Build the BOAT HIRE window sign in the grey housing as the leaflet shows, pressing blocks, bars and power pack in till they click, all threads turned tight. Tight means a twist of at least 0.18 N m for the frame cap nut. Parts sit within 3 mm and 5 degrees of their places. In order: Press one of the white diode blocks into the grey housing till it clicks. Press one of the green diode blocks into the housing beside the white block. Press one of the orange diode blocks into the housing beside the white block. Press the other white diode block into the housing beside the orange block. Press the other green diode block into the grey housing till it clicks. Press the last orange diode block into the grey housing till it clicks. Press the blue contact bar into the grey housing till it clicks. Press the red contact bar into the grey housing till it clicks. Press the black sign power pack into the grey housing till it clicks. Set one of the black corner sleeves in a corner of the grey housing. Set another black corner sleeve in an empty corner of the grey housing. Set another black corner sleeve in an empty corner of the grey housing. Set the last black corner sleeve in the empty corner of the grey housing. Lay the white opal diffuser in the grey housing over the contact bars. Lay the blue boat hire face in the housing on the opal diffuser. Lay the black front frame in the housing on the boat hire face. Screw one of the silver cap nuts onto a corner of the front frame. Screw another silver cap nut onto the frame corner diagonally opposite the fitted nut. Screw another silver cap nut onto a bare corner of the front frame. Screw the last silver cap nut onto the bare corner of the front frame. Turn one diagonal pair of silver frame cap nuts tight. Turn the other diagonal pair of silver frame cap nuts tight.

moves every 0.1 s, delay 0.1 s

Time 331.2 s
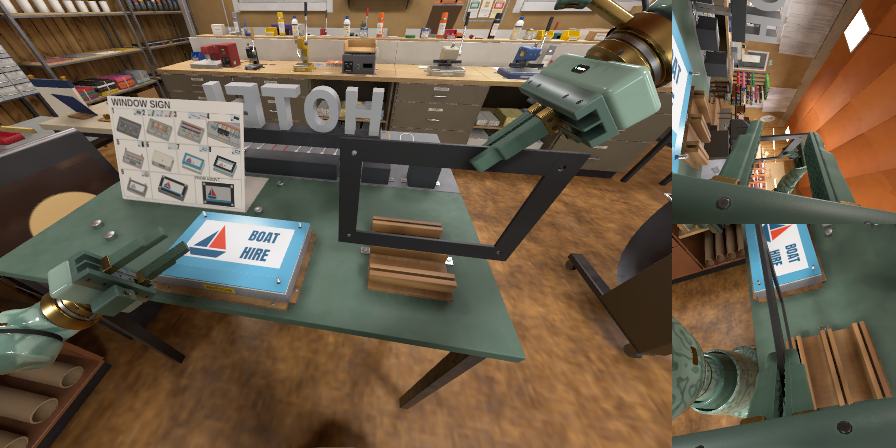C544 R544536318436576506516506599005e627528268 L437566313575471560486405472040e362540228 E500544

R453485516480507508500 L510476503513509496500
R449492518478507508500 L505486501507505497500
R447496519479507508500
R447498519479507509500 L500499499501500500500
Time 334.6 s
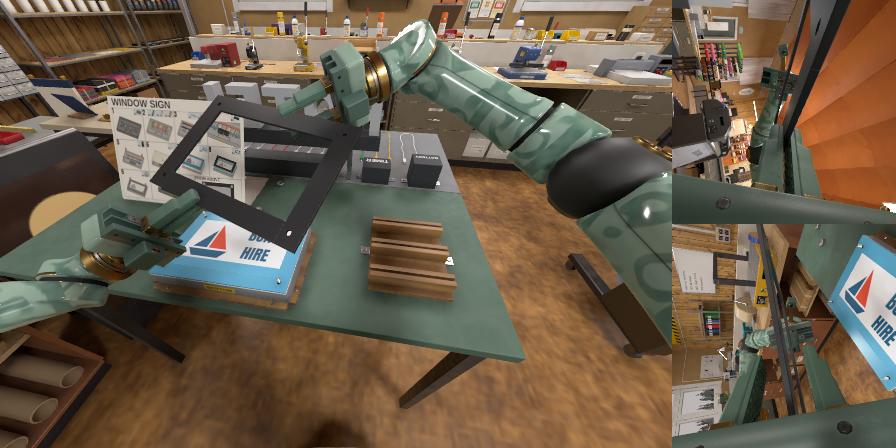C544 R481534342410534473522589540036e576535304 L450551319579459545477411461004e364549239 E500544

R536490504503499499500 L497504497499499500500
R549493498507496497500 L492513493496497501500
R555498489511494494500 L485525492491493502500
R556505480514492492500 L479537496486488504500
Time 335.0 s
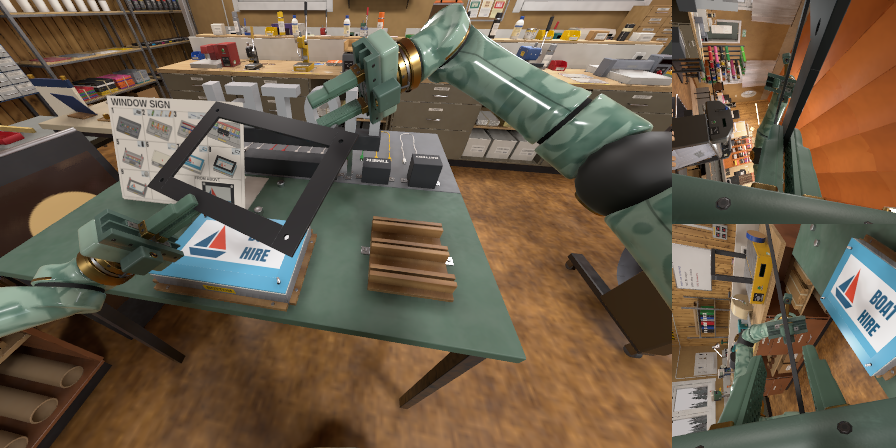C544 R495531343411537473523586545036e584533302 L448554318579462548479410463004e363548237 E500544

R556509475516490492500 L475545498482485506500
R556511474516489491500 L473548499480485507500
R556511475516489491500 L476546499482486506500
R556510475517489491500e538490470 L481542499485488505500
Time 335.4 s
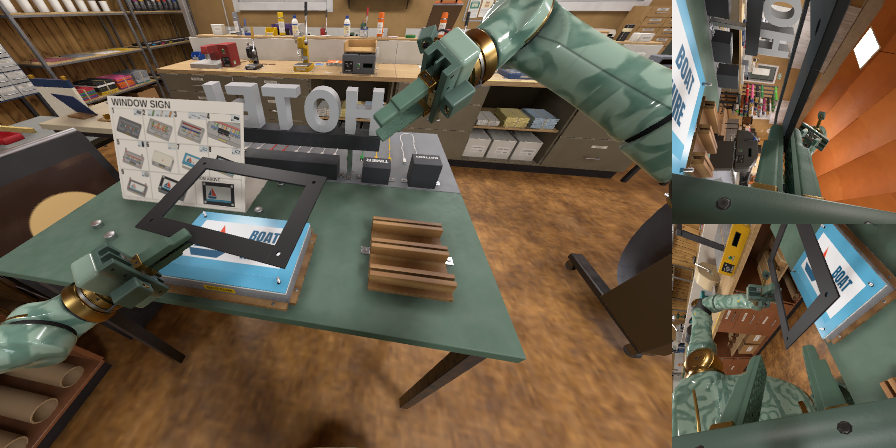C544 R519534334420553472524571566036e602530293 L437573317568484571492401485004e362541230 E500544

R556510475517490490500 L488536499490492503500
R557510475516490490500 L494529499
R557511476516489490500 L498519499
R556510476517489491500 L499508499
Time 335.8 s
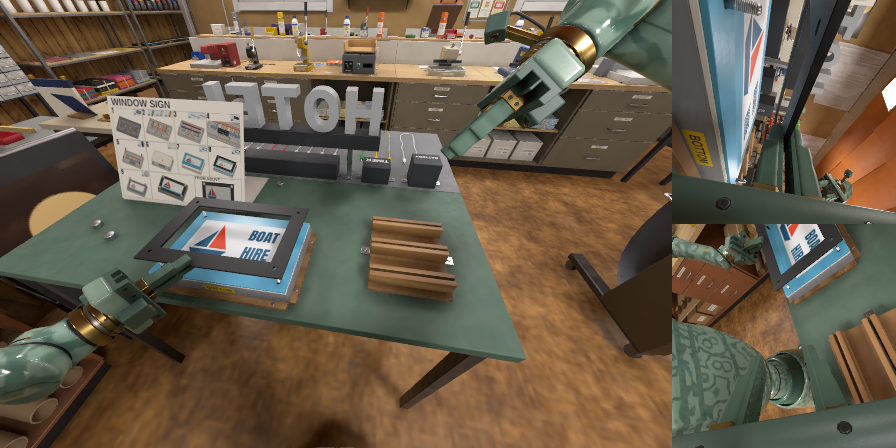C544 R544539323432570477522549585036e618527280 L431590317559500581499400501004e362543230 E500544

R556510476517489491500
R557510476516490490500
R556509477516490490500
R554509478516490491500
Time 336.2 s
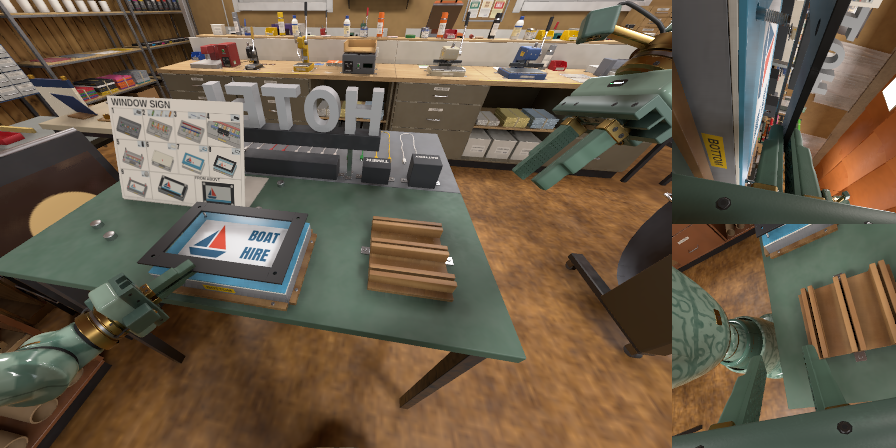C544 R568543314445582487513523596036e630528263 L431592317559500581499400501004e362544231 E500544

R547508481514491492500
R536505485510493493500
R522503491506496495500
R510502496503498498500
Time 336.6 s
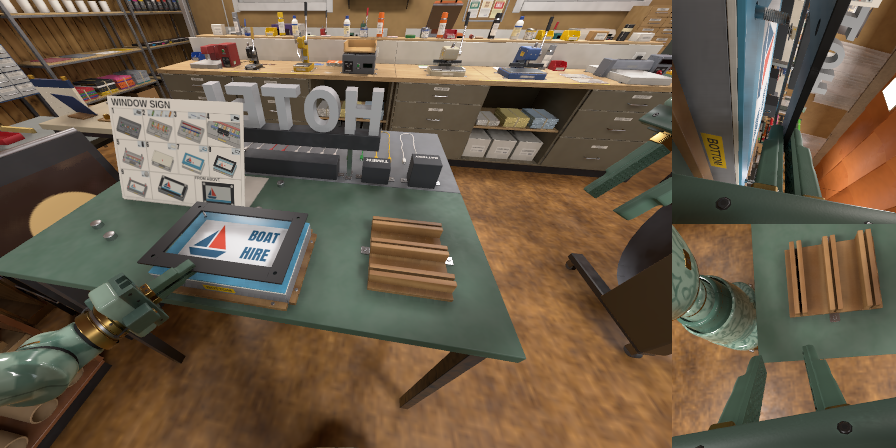C544 R588546306455589499502502600036e637531247 L431592317559500581499400501004e362544231 E500544

hold
hold
hold
L501504501500500499500
